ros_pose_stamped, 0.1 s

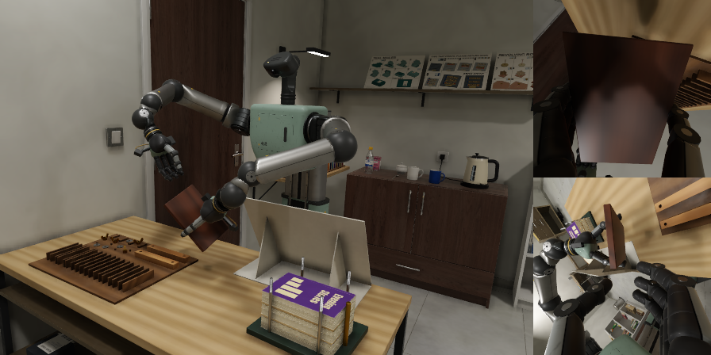R 571 -80 333, -13 67 -73, -21 -74 -64, 31, tips 0 -23 145, 23 29 148, 0 25 147, -23 22 147. L 578 58 185, -14 -81 -56, 92 9 -37, 126, tips 0 73 146, 23 -70 147, 0 -70 147, -23 -71 147. Base. Camera 1349 1002 592, -74 -64 -21, -66 75 4
right_pose: {position: {x: 0.5712, y: -0.0796, z: 0.3328}, orientation: {x: -0.927, y: 0.074, z: 0.099, w: 0.355}}
right_gripper: {position: 0.0308}
right_thumb: {thumb_x: 0.0000, thumb_y: -0.0233, thumb_z: 0.1448}
right_index: {index_x: 0.0230, index_y: 0.0292, index_z: 0.1477}
right_middle: {middle_x: 0.0000, middle_y: 0.0252, middle_z: 0.1469}
right_ring: {ring_x: -0.0230, ring_y: 0.0220, ring_z: 0.1466}
left_pose: {position: {x: 0.5782, y: 0.0576, z: 0.1851}, orientation: {x: 0.528, y: 0.709, z: -0.418, w: 0.209}}
left_gripper: {position: 0.1261}
left_thumb: {thumb_x: 0.0000, thumb_y: 0.0735, thumb_z: 0.1457}
left_index: {index_x: 0.0230, index_y: -0.0701, index_z: 0.1471}
left_middle: {middle_x: 0.0000, middle_y: -0.0704, middle_z: 0.1471}
left_ring: {ring_x: -0.0230, ring_y: -0.0712, ring_z: 0.1474}
base: {forward: 0.0000, left: 0.0000, turn_left: 0.000}

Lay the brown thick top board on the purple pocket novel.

right_pose: {position: {x: 0.5595, y: -0.1039, z: 0.3375}, orientation: {x: -0.909, y: 0.172, z: 0.147, w: 0.349}}
right_gripper: {position: 0.0373}
right_thumb: {thumb_x: 0.0000, thumb_y: -0.0272, thumb_z: 0.1448}
right_index: {index_x: 0.0230, index_y: 0.0250, index_z: 0.1470}
right_middle: {middle_x: 0.0000, middle_y: 0.0281, middle_z: 0.1469}
right_ring: {ring_x: -0.0230, ring_y: 0.0253, ring_z: 0.1466}
left_pose: {position: {x: 0.5804, y: 0.1097, z: 0.1922}, orientation: {x: 0.550, y: 0.724, z: -0.375, w: 0.184}}
left_gripper: {position: 0.1111}
left_thumb: {thumb_x: 0.0000, thumb_y: 0.0413, thumb_z: 0.1527}
left_index: {index_x: 0.0230, index_y: -0.0526, index_z: 0.1512}
left_middle: {middle_x: 0.0000, middle_y: -0.0541, middle_z: 0.1510}
left_ring: {ring_x: -0.0230, ring_y: -0.0555, ring_z: 0.1518}
base: {forward: 0.0000, left: 0.0002, turn_left: 0.000}
